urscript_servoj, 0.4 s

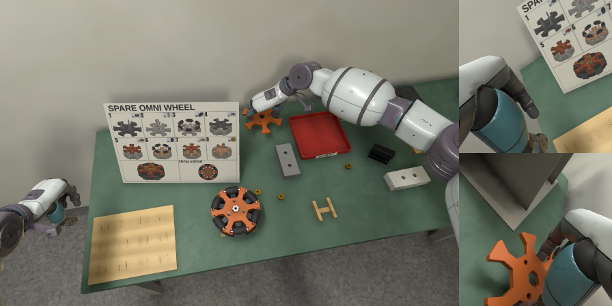R joints 126 34 -101 60 122 -50 -67, 981 -184 846, 25 -6 -97, 23 97 0, 47, tips 21 12 153, 21 103 154, 9 56 79. L joints 149 73 -110 97 91 -57 11, 781 470 989, 0 -1 -100, -97 24 0, 14, tips 21 -34 153, 23 -82 155, 8 -54 93. Torso joints 315. Base. Camera 396 148 1687, 48 -16 -86, -36 -93 -3
servoj([2.1972, 0.5902, -1.7563, 1.0524, 2.1306, -0.8762, -1.1714]) # right
rq_move(155) # right
set_thumb([0.021, 0.012, 0.153]) # right
set_index([0.021, 0.103, 0.154]) # right
set_middle([0.009, 0.056, 0.079]) # right
servoj([2.6054, 1.2750, -1.9130, 1.6983, 1.5851, -0.9871, 0.2005]) # left
rq_move(226) # left
set_thumb([0.021, -0.034, 0.153]) # left
set_index([0.023, -0.082, 0.155]) # left
set_middle([0.008, -0.054, 0.093]) # left
set_torso([0.315])
set_base([0.000, 0.000, 0.0000])

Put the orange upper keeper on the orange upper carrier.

servoj([2.3840, 0.8038, -1.9019, 1.5256, 1.9394, -0.7316, -0.7235]) # right
rq_move(188) # right
set_thumb([0.022, 0.029, 0.152]) # right
set_index([0.022, 0.087, 0.154]) # right
servoj([2.6105, 1.2742, -1.9206, 1.6974, 1.5867, -0.9845, 0.1995]) # left
rq_move(225) # left
set_index([0.023, -0.082, 0.154]) # left
set_base([0.000, 0.000, 0.0001])
